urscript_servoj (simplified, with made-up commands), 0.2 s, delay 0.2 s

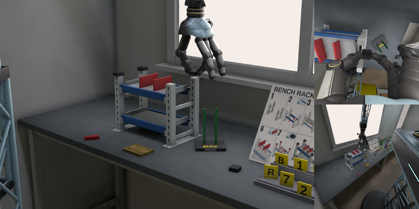R joints 54 61 -4 90 10 29 56, 457 -595 262, 2 2 -100, -51 -86 -3, 24, tips 0 -25 175, 30 94 176, 0 23 178, -30 95 176. Torso joints 782. Camera -1200 -755 604, 95 17 -27, 17 -99 -1
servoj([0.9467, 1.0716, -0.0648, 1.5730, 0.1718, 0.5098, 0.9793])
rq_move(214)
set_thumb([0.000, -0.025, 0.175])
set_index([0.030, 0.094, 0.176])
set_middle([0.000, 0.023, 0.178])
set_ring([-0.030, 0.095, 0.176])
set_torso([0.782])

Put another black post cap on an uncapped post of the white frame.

servoj([0.8948, 1.1140, -0.0814, 1.5013, 0.1885, 0.5412, 1.0737])
rq_move(238)
set_thumb([0.000, -0.021, 0.175])
set_index([0.030, 0.097, 0.175])
set_middle([0.000, 0.016, 0.176])
set_ring([-0.030, 0.098, 0.175])
